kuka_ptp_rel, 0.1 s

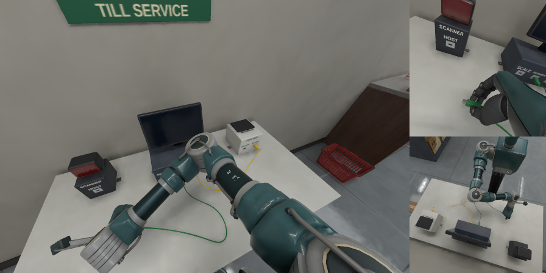R joints 75 -1 -109 110 -148 93 -42, 385 190 71, 6 27 -96, 97 -24 -1, 5, tips 15 35 124, 24 54 125, 6 56 125, -10 43 56, -22 42 51. Torso joints 761. Base. Camera 130 -33 648, 68 -28 -67, -38 -92 0

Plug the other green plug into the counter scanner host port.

PTP_REL {A1 -1.73, A2 -0.03, A3 3.05, A4 -1.76, A5 1.59, A6 0.67, A7 -0.56}
GRIP(0.0)
SET_thumb({thumb_x -0.9, thumb_y 2.4, thumb_z -1.1})
SET_index({index_x -0.2, index_y -0.9, index_z -0.1})
SET_middle({middle_x -0.1, middle_y -1.0, middle_z -0.9})
SET_base({forward 0.4, left 0.2, turn_left 0.00})
